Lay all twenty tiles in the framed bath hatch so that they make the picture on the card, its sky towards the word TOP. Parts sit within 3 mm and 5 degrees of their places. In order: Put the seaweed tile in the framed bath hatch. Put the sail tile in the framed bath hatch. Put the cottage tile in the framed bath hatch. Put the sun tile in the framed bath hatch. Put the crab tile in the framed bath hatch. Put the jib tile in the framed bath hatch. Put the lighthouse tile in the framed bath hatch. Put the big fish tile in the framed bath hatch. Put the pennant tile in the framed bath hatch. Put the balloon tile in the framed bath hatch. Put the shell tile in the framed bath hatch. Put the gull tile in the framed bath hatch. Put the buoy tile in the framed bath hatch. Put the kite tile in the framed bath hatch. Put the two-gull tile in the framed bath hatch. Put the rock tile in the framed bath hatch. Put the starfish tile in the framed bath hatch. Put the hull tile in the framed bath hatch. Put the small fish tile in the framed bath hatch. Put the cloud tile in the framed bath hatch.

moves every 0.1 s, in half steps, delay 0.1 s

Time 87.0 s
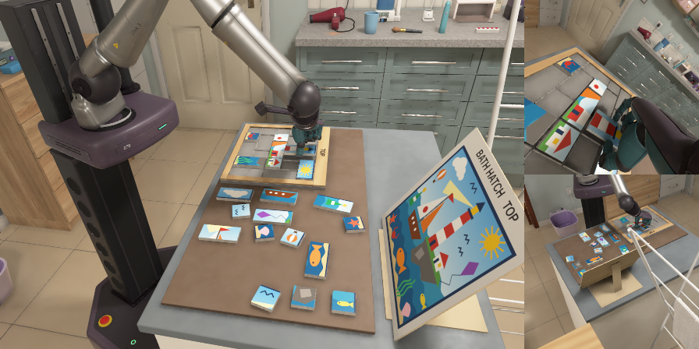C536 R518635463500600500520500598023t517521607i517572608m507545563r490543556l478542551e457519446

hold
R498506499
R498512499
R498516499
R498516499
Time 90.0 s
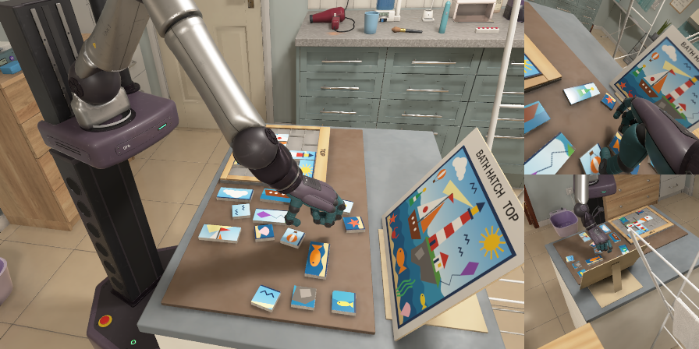C536 R518634383499600500600501497038t516510613i515583614m507543574r490540566l479539560e448520426

R499524410498546499500e521534483
R500516447498528499500
hold
hold
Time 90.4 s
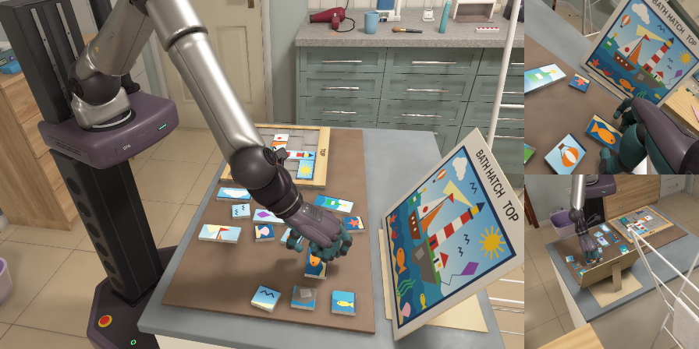C536 R518637371500600500597500476038t516510613i515583614m507543574r490540566l479539560e451524424

hold
R497500501
hold
R497504501t500505495i501495493
R497520501t500506494
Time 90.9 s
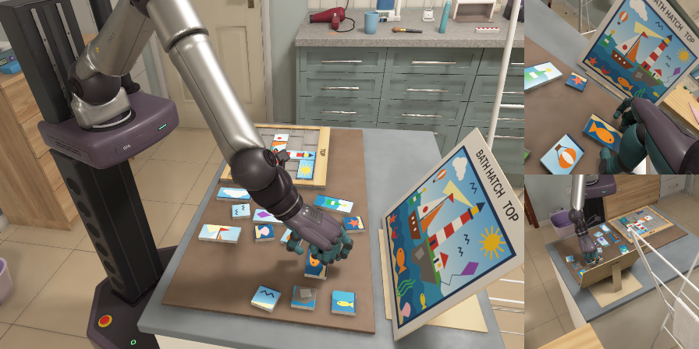C536 R518637371500600500597500476035t516512612i515581612m507543574r490540566l479539560e451524424

R498538503i501496495
R498536503t501504498i501496499
R499522502t501505499i500495500
Ri500495500
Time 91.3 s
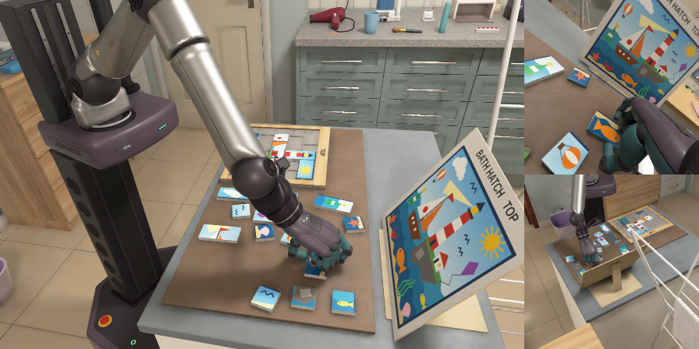C536 R518643372500600500597500476025t516518607i517574607m507543574r490540566l479539560e452527422

Rt500501500i500495501
Ri500499500
Rt500504499i500496498m500500499r500500498l500500498
R497498501t500508498i501493497m500500497r500500497l500500497
R497494501t501509498i502492497r500500497
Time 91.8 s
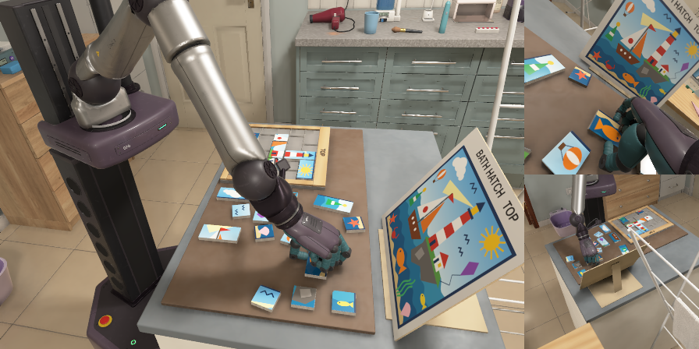C536 R518643371500600500597500476023t516520606i517572607m507544573r490540564l479539558e452527421

R497482501t501509498i502490497m500500497r500500497l501500497
R496470502500498500500t501510497m500500497r500500497
R490458518500484500500i501490497m500500497r500500497l501501498
R484454538500466500500m500500497r500500497l500500498
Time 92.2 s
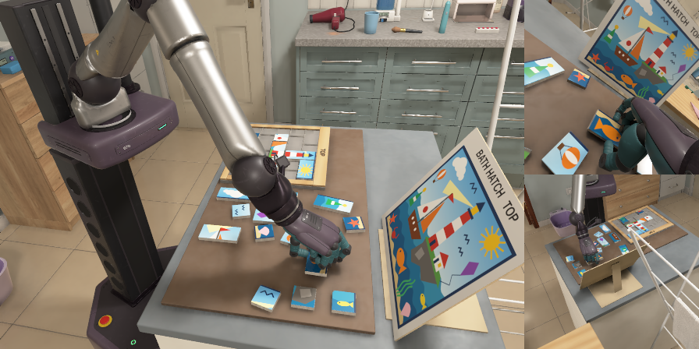C536 R517639372500600500597500478022t517521606i517572608m507544568r490540561l479540555e451525423

R473456571500438500500e469464506
R460462601500412500500m500500497r500501497l500500498e468464505
R450468630500388500500e471468504
R443472648503372499500m500500497l500501498e478474507
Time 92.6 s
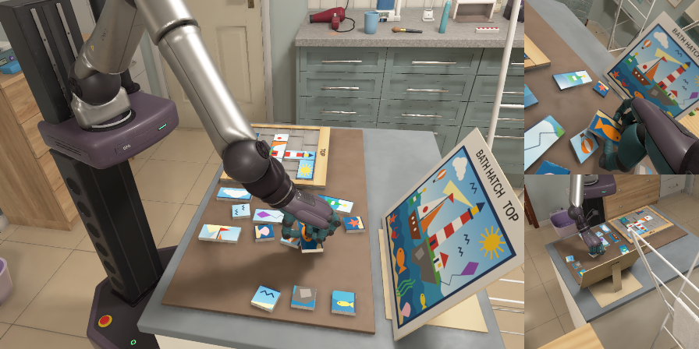C536 R513633386500600499598501518022t517521606i517572608m507544565r490541557l479540553e445518424

R440478655503364499500e489484512
R438486659502360501500m500501498r499501499l500501499e501490520
R437492660502358501500e513494528
R437494660502358501500e520496538
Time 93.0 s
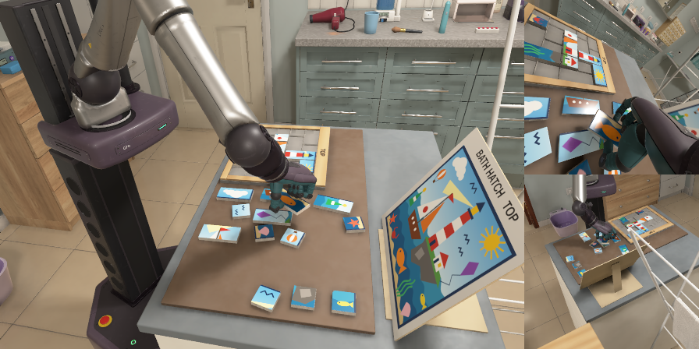C536 R504631410500600499560501580023t517521606i517572608m507544563r490541556l478541551e444515427

R437496660503358502500r500502499l500501500
R437498660503358502500
R437498660501358503500
R437498660501358503500e530494581
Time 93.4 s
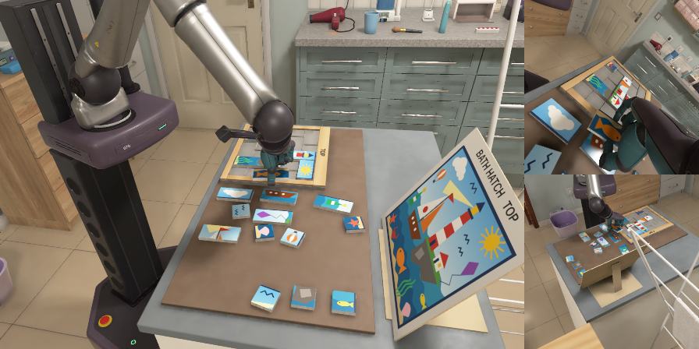C536 R495630436501600499487501599023t517521606i517572608m507545562r490543556l478542551e448514435

R437500660501358503500e528494591
R438502659501360503500e526496597
R441510651502366501500e526500597
R446518637502378501500
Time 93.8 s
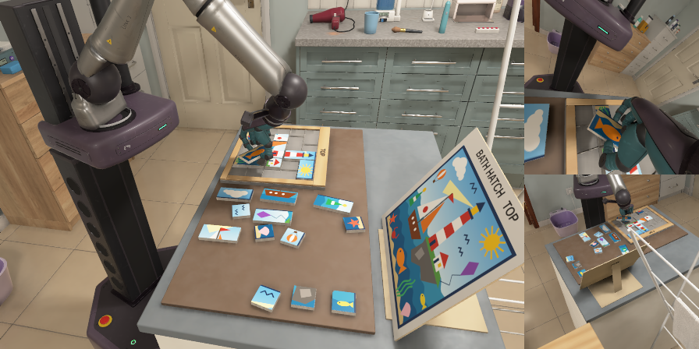C536 R485631461500600500422501563023t517521606i517572608m507545562r490543556l478542551e451513449

R456524608502404501500
R467524577499430502500
R481516545500458500500
hold
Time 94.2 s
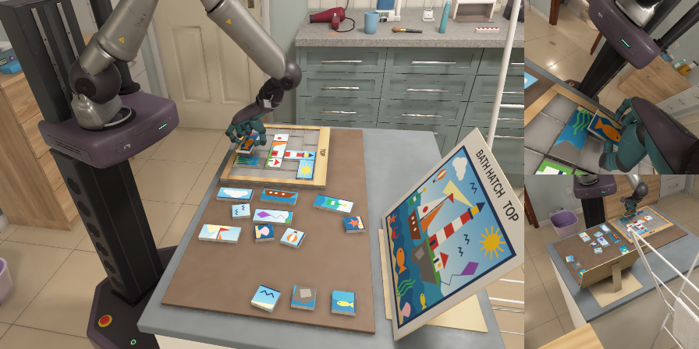C536 R480634474500600500403500525023t517521606i517572608m507545562r490543556l478542551e454514458

R494502508
hold
hold
hold
R500510500
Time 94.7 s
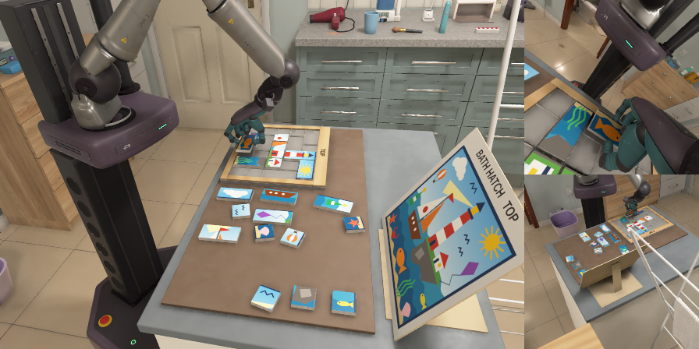C536 R480635476500600500402500519023t517521606i517572608m507545562r490543556l478542551e455515460

R500518500
R500522500
R500520500
R498512499e510512492
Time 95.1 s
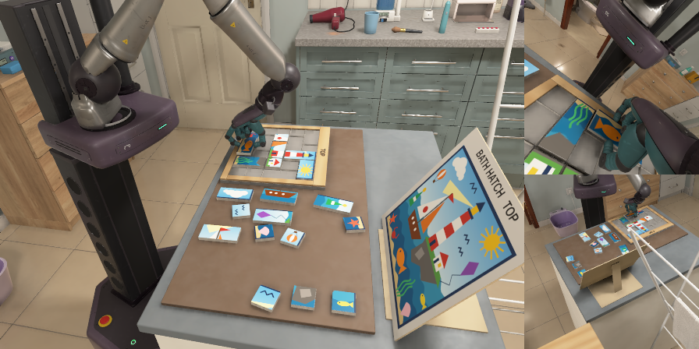C536 R480638476500600500402500519023t517521606i517572608m507545562r490543556l478542551e457517460

hold
hold
hold
hold
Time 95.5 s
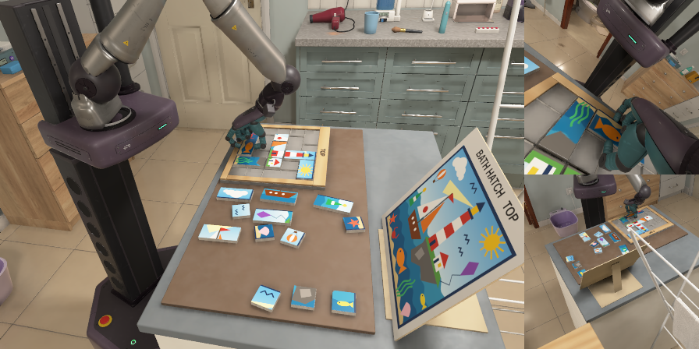C536 R480639476500600500402500519023t517521606i517572607m507545562r490543556l478542551e457517459

Rt500507498i501492497
R498498499t500502499i500497499
R498496499t500499500i500501500
R498494499t499497500i500503500
R496484499t498495501i500505500
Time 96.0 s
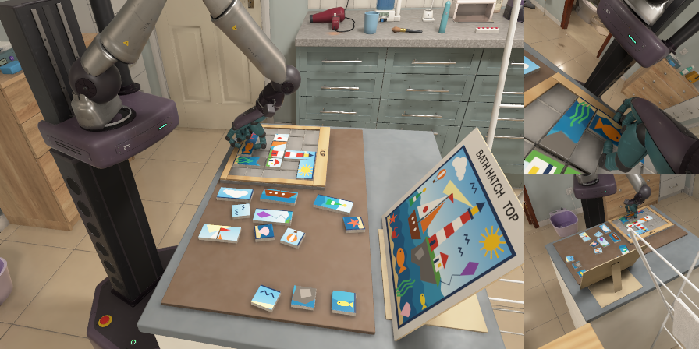C536 R480639476500600500402500519025t517519607i517574607m507545562r490543556l478542551e457517459

R495474497t499490507i499508505m500499505r500498504l501498503
R494464481500508500500t499494505i498507506m500499506l500499503
R493458461500520500500i499505505m500500506r500498507l500498505
R487460423500540500500t500499501m500500506r500500504l500499503
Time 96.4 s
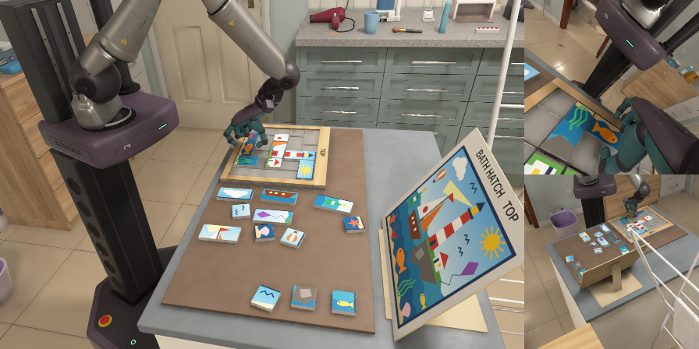C536 R480634474500600500403500523037t515511612i515583613m507544568r490541560l478540555e454514457

R482464391500558500500m500500505r500500502
R477474363500574500500m500500504r500500502l501500502
R474484347500584500500r500499503e456482422
R472492338500588500500r500500502e459490421
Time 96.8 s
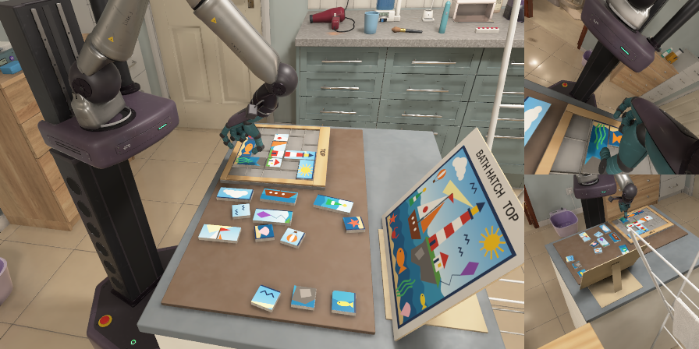C536 R477630455500600500417500555038t515511613i515583614m507544574r490540564l479539558e447510446

R471498336500590500500r500500502l500500502e465498420
R470502334500590500500e467504417
R471508333500590500500e471512415
R469516332500590500500e473522412
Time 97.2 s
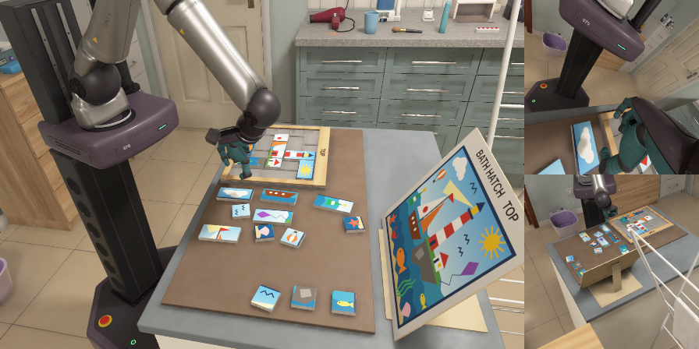C536 R473630429500600500453500588038t515511613i515583614m507544574r490540566l478539560e442510433

R471522333498590499500e474530410
R471528340498584499500e476536414
R474530357498576499500
R478528386498562499500
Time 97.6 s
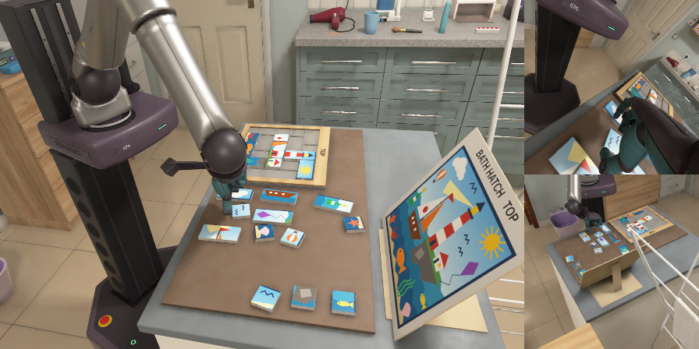C536 R469634404500600500498500600038t515511613i515583614m507544574r490540566l478539560e438515420

R484526417498544499500
R489516452498526499500
R494510477
hold
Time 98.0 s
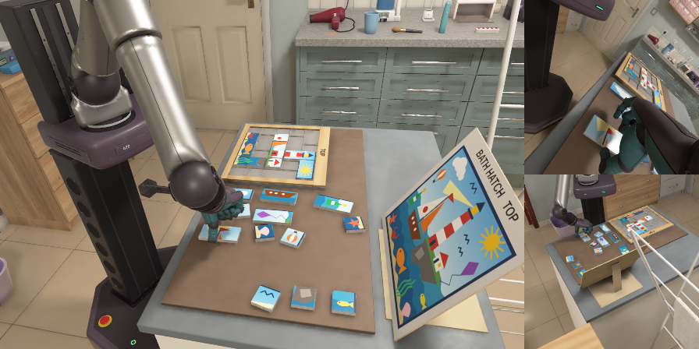C536 R467637393500600500518500598038t515511613i515583614m507544574r490540566l478539560e436519413

R498500499500502500500
hold
hold
R501520503t500504495i501495493
R502536504500502500500t501506494
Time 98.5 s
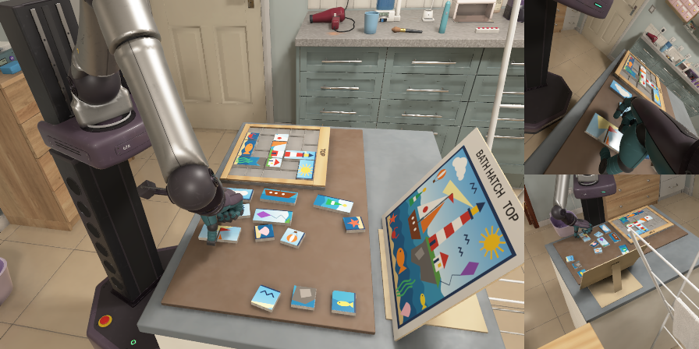C536 R467637393500600500519500598038t515511613i515583614m507544574r490540566l478539560e436519413

R502536504i501495496
R501522503t500504497i500495499
Rt500505499i500495500
Rt500505500i500495500
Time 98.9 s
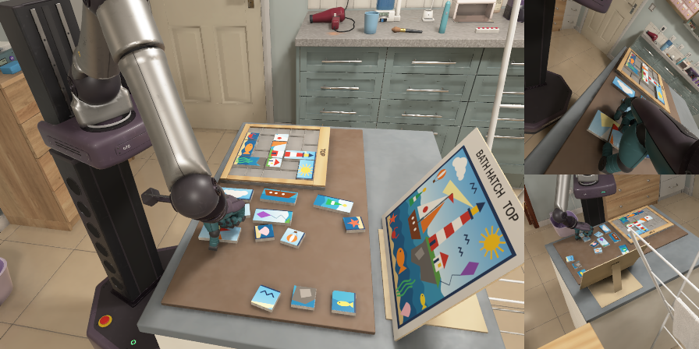C536 R467642393500600500520500598027t516518607i516575608m507544574r490540566l478539560e437522411

Rt501504500i501495500
Rt500500499i500499500
Rt500503499i500496498m500500498r500500498l501500498
R497496501t500507498i501492497m500500497r500500497
R497484501t501509498m500500497r500500497l501500497
R501470503t501509498i502490497m500500497r500500497
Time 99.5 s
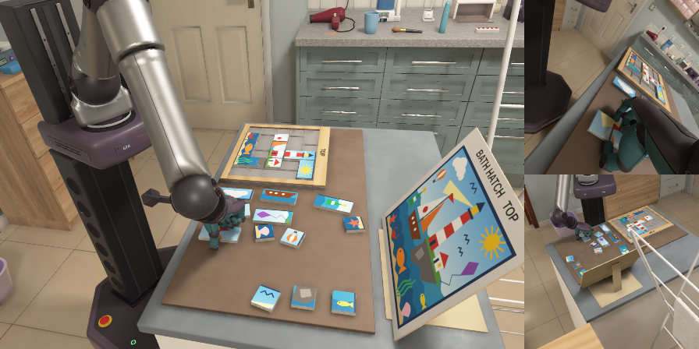C536 R467642393500600500520500598023t516520606i517572607m507544572r490540564l479539558e437521411

R508458517500508500500t501510498m500500497r500500497l501500498
R519454537500518500500m500500497r500500497l500500498e491462538
R536456568500534500500m500500497r500500497l500500498e490452554
R550462597500550500500e488444564
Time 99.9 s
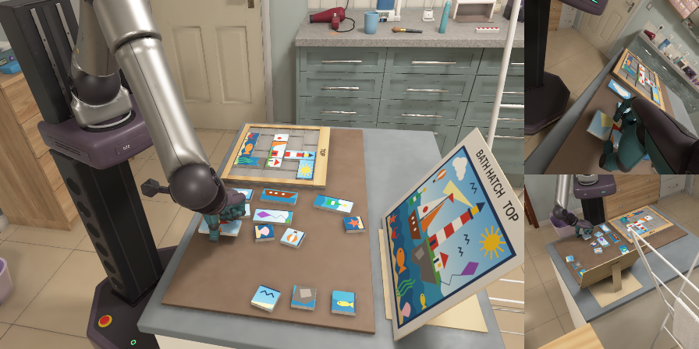C536 R469637396500600500525500597022t516520607i517571608m507544568r490540561l479539555e436516416

R564468623500564500500t501510497m500500497r500501497l500501498e484440574
R573472639501572498500e482440580
R577478647501576498500
R579486650501576498500m500501498r499501499l500501498
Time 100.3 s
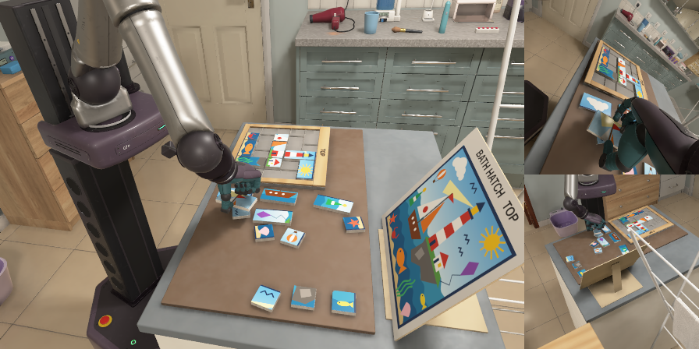C536 R480632415500600500556500583022t517521607i517572608m507544565r490541558l479540553e433507428

R578492652500578500500
R576496648500576500500
R566496634500570500500r500501499
R554498619500562500500
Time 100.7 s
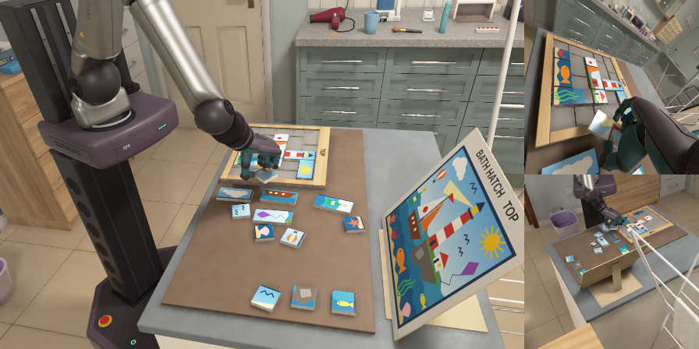C536 R493631439500600500585500553023t517521607i517572608m507545563r490542557l478541551e432502438

R546498606500556500500e519492571
R542500599499550502500e532494606
R542500591499548502500e534498635
R544500588500546500500e529504650
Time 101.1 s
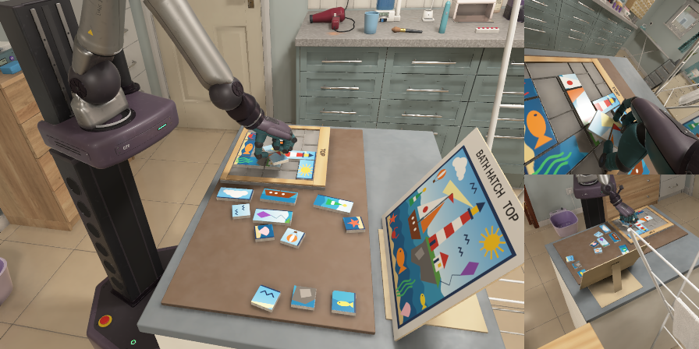C536 R502631456499600500597500525023t517521607i517572608m507545563r490542556l478541551e436501452

R545502586499546497500e524514661
R545508586499546497500e519524672
R546512589498546499500
R541516581498542499500
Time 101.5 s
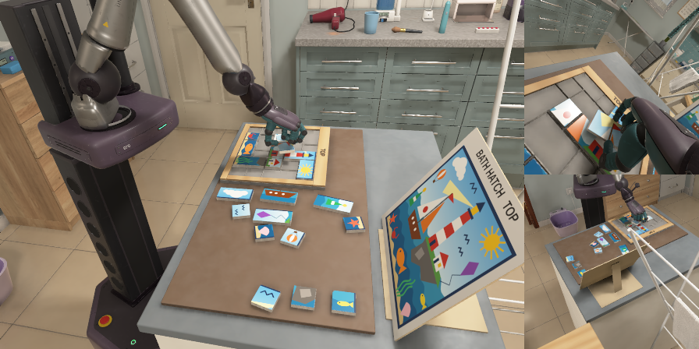C536 R509632469499600500600501500023t517521607i517572608m507545563r490542556l478541551e440504477

R536518568499534497500
R525514546499524497500
hold
R503502509
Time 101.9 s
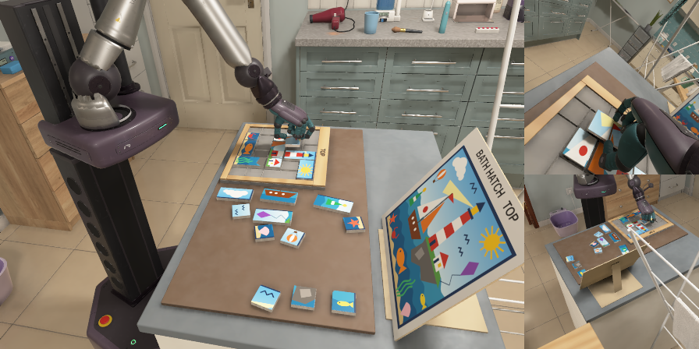C536 R514635479499600500598501482023t517521607i517572608m507545563r490542556l478541551e440510495

hold
hold
hold
R498506499
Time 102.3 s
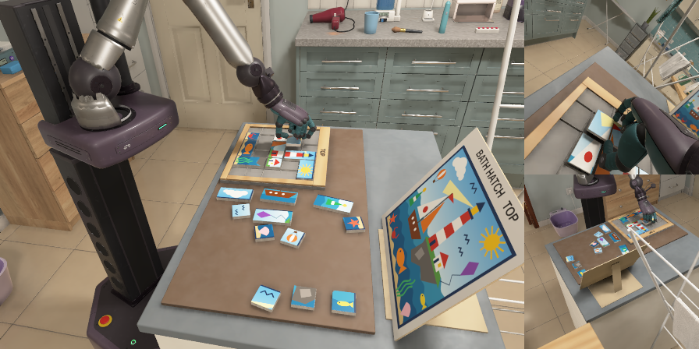C536 R515635480500600500598500481023t517521607i517572608m507545563r490542556l478541551e440510496

R498512499
R498516499
R498516499
hold
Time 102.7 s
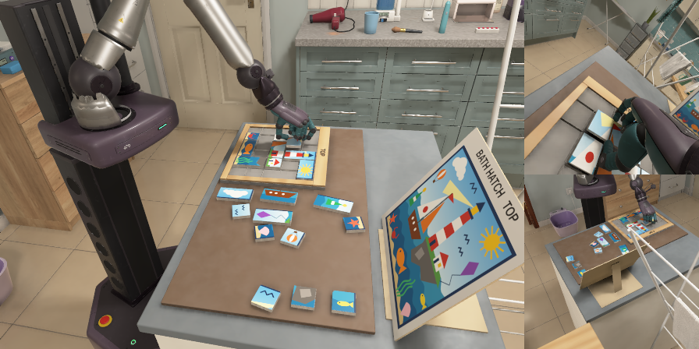C536 R515637480500600500598500481023t517521607i517572608m507545563r490542556l478541551e441512497

hold
hold
hold
Rt500505499i500495499e498504511
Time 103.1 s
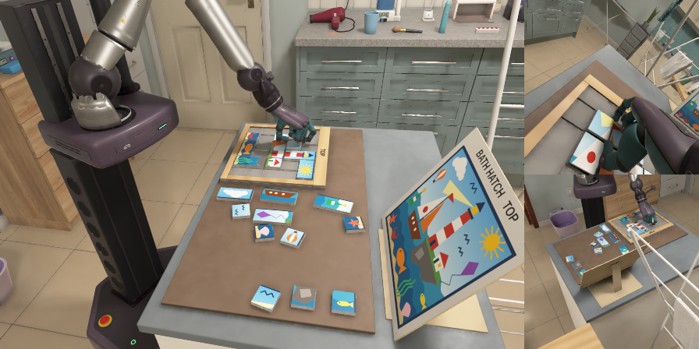C536 R515638480500600500598500481023t517521607i517572608m507545563r490542556l478541551e442513498

R498498499t500500501i500499500
R498496499t500498500i500502500
R498494499t498496500i500504499
R497486501t498491505i499510506m500499503r500499502l500499501
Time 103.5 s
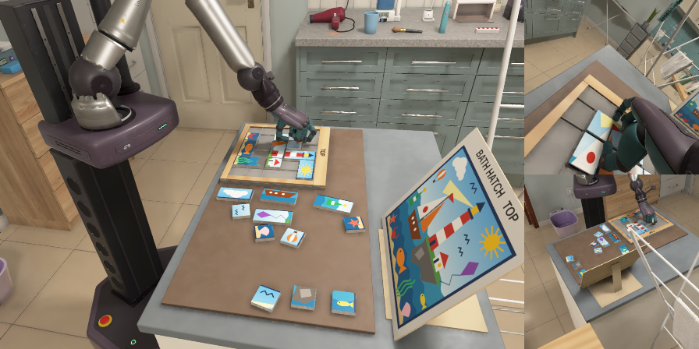C536 R515638480500600500598500481026t516518607i517574608m507545563r490542556l478541551e441513498

R497476498t499488513i498517517m500499506r500497503l501497503
R493464488t500482516i499525515m500500506r500499506l501498505
R489460471t495476509m500500506r500499504e479470471
R481464446500502500500t500480503m500500505r500500503
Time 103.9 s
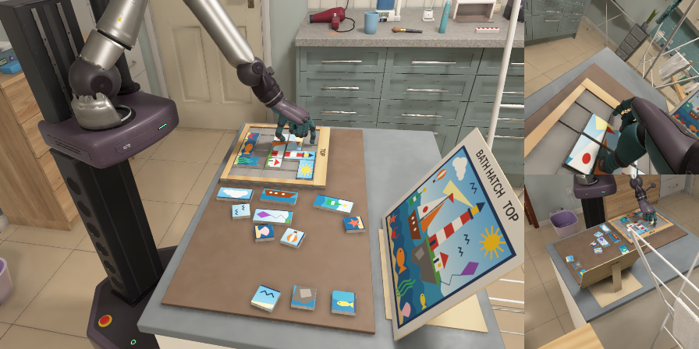C536 R515633479500600500598500481059t514498624i515601625m507544570r490540562l479539556e439509495

R480462423500504500500t502493500i500501500r500500502l500500502
R475466405500504500500t503500501m500500502r500500502
R471472393500506500500r500500502l500500502
R470482388r500500502
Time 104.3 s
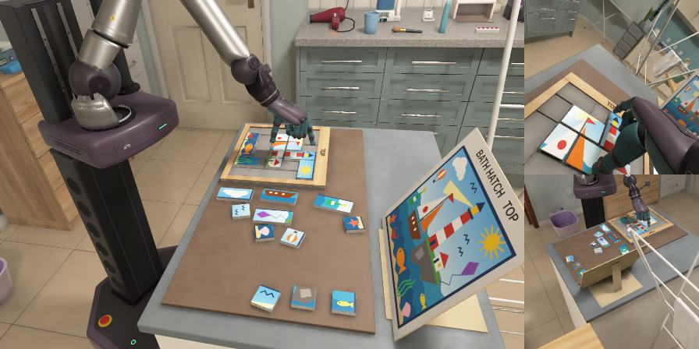C536 R511628465500600500598500479067t515491624i515602625m507544574r490540564l478539558e437504486

R469490385500506500500r500500502l501500502
R469496385
R468500384500504500500l500500501
R469504382500504500500
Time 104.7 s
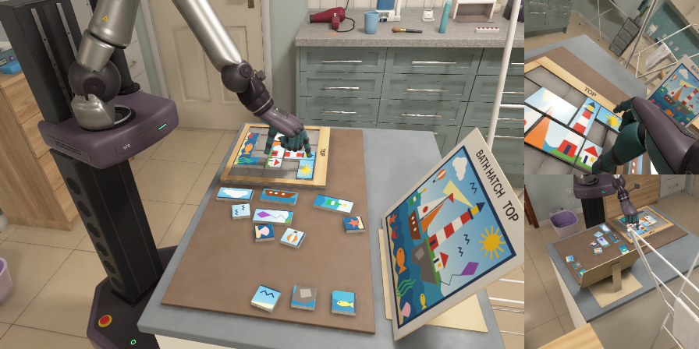C536 R507627447500600500597500476066t516492624i515602625m507544574r490540566l479539560e437502475

R468512384500506500500
R469520389
R471526400500506500500
R476526421
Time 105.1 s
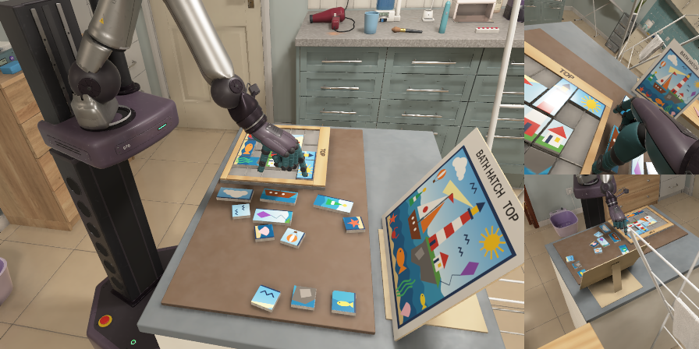C536 R502630430499600500596501474066t516492624i515602625m507544574r490540566l478539560e442504467

R483524443
R489516466
hold
hold
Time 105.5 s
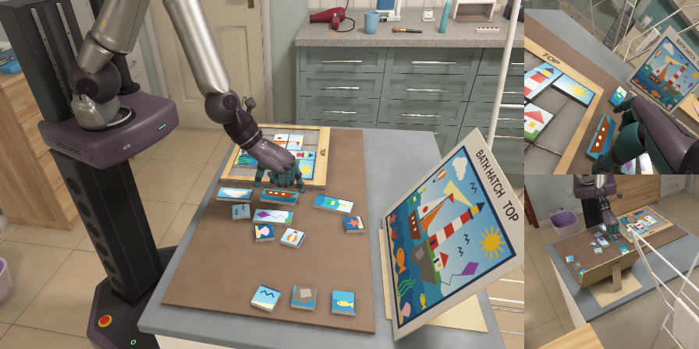C536 R501633422499600500596501473066t516492624i515602625m507544574r490540566l478539560e446507464

hold
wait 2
R498504499
R498508499
R498512499e513510499
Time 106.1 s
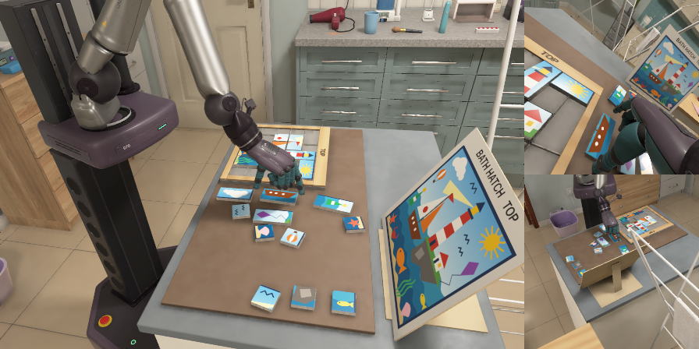C536 R501634422500600500596500472066t516492624i515602625m507544574r490540566l478539560e447507464

R498514499e514512500
R497516501e516514501
R497514501e515514503
R497512501e514512505
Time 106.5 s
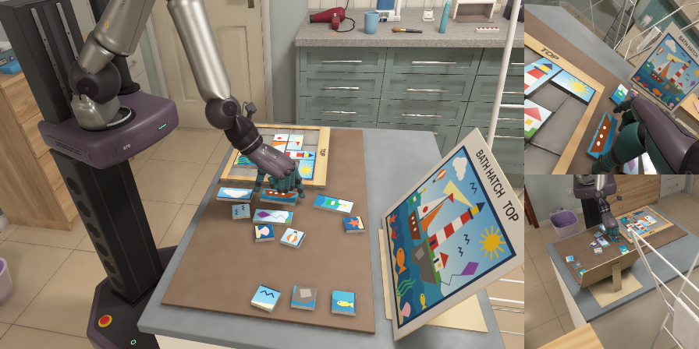C536 R501636422499600500596501473066t516492624i515602625m507544574r490540566l478539560e449509464

R496510499e512510503
R497508498e511510502
R498506499e509508501
R498506499e506506502
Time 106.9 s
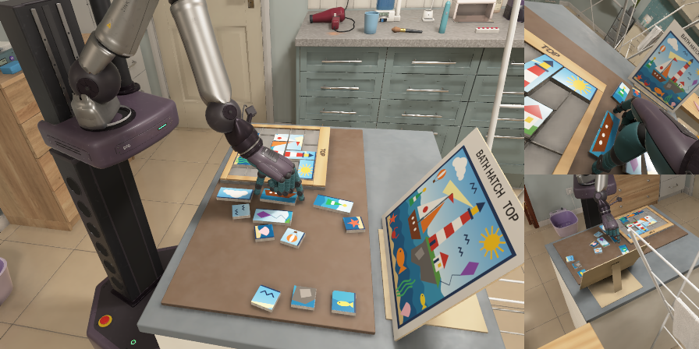C536 R501638422499600500596501473066t516492624i515602625m507544574r490540566l478539560e450511465

R497506501e506506502
R497506501e506506502
R497504501e506506502
R497506501e506506502
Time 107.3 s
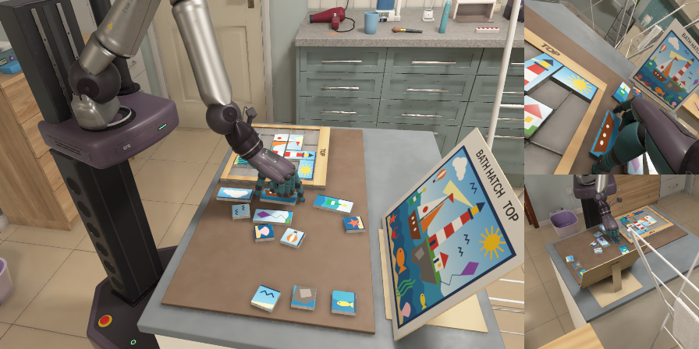C536 R501639422500600500596500472067t515492624i515602625m507544574r490540566l478539560e451511465

Re507506500
R497498501t499500500
hold
hold
hold
